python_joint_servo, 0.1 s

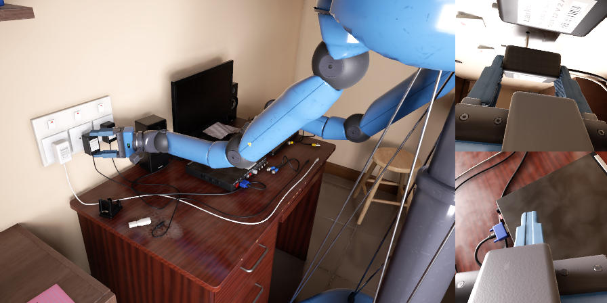R joints -29 32 62 48 -80 -76, 520 210 104, -16 75 -64, 98 21 0, 0. L joints 29 32 53 -95 -44 7, 612 693 194, 29 96 -1, 0 -1 -100, 68. Torso joints 636. Base. Camera -454 731 708, 79 -39 -48, -42 -90 3
right.servo_j([-0.498, 0.557, 1.086, 0.840, -1.403, -1.329])
right.gripper.move(0.000)
left.servo_j([0.515, 0.557, 0.921, -1.660, -0.762, 0.128])
left.gripper.move(0.068)
torso.move(0.636)
base.move(0.000, 0.000, 0.000)

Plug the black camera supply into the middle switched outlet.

left.servo_j([0.515, 0.564, 0.911, -1.665, -0.763, 0.134])
left.gripper.move(0.058)
base.move(0.000, 0.000, -0.001)
